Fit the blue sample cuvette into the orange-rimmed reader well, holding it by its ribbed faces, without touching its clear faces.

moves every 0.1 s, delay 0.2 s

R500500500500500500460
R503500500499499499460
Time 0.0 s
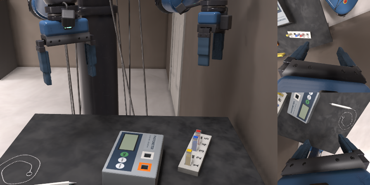C523 R461558404505600493415501448094e428524477 L550558439502599489556508583094e527524518

R507500499497498498460
R515501499495496497500
R524502499493493495460
R531504499490491493460
R535505499489491492471
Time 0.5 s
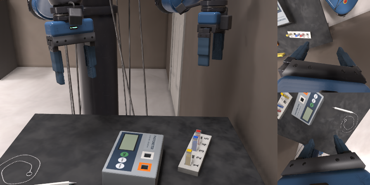C523 R467559403510599487418501442051e427524479 L550558439502599489556508583094e527524518

R537506498489490491500
R537508498489490490500
R535509499490490489500
R535510499490490489500
R535513499490490489500
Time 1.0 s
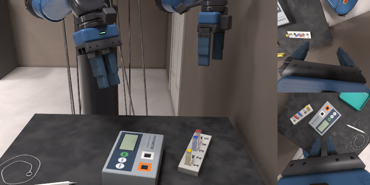C523 R487563402530591471430500428022e424524483 L550558439502599489556508583094e527524518

R534514500490489488500
R532515500491489488500
R532517500492490488500
R530518500492490488500
R528519500493490488500
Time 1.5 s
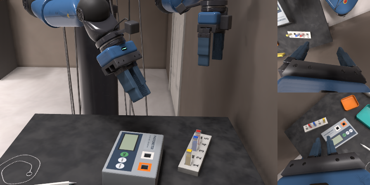C523 R506571402554577465446500416022e422524484 L550558439502599489556508583094e527524518

R523518500494491489500
R518515501495493491500
R512510500497495493500
R507507500498497495500
R503504500
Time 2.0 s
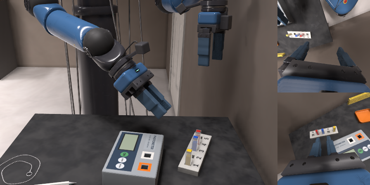C523 R517580402572562467459500409022e425524481 L550558439502599489556508583094e527524518

hold
hold
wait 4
R506502498
R513506495
R522510491
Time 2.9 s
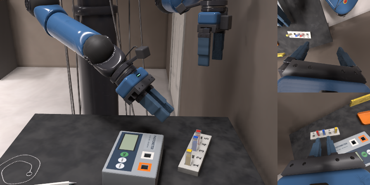C523 R518581402573560467459500409022e426524479 L550558439502599489556508583094e527524518

R527514488
R526515488
R522516490
R517513493
R513510494
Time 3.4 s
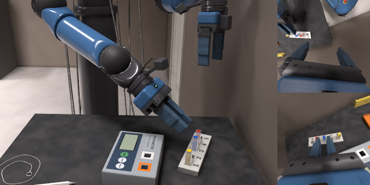C523 R531588396573560467459500409022e437524468 L550558438502599489556508583094e527524518

R508507496
R505504498
R502502499
hold
hold
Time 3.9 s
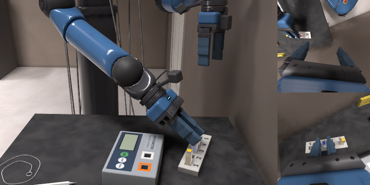C523 R536592394573560468459500409022e442523463 L550558439502599489556508583094e527524518

R500499500500500500486
hold
hold
hold
hold
hold
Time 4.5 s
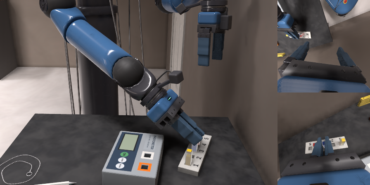C523 R536592394573560468459500409012e442523463 L550558439502599489556508583094e527524518

R500500500500500500496
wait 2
R500495500
R500488500
R500479501
R499470501500499500500
R493462498500496500500
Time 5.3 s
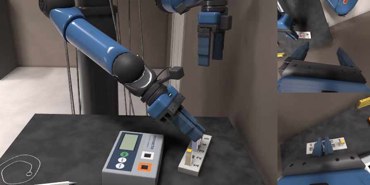C523 R536586394573560468460500409012e440523465 L550559438502599489556508583094e527524518

R483459495500494499500
R468472491500493499500
R456488486500492500500
R452499484500492500500
R453505485500492500500
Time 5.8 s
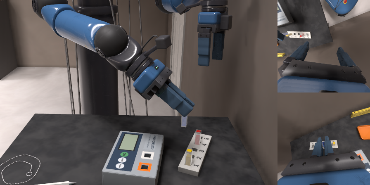C523 R523571390576560476470500405012e433524469 L550558439502599489556508583094e527524518

R460509488500493500500
R469510490500495500500
R480509494500496500500
R488507496
R494504498
